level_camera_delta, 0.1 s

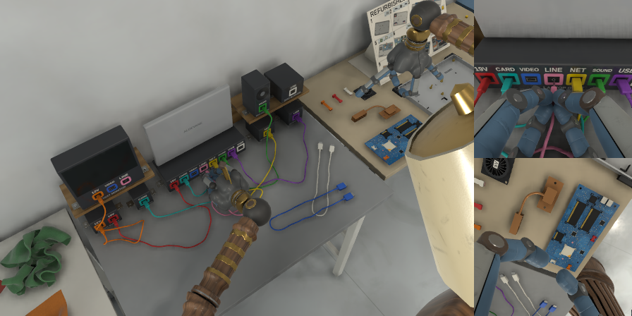R 498 988 1021, 0 100 0, 24 0 -97, 21, tips 0 -20 163, 146 0 157, 0 20 163, -146 0 157. L -139 1139 784, -52 44 74, 40 -63 66, 6, tips 0 13 179, 13 0 179, 0 -12 179, -13 1 179. Base. Camera 1184, -4 80 60, 100 5 0

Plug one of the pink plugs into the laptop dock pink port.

R500500500500500500501t500500500i500500500m500500500r500500500 L498501503500500500494t500499499i499500499m493512494r512491493 B500500500
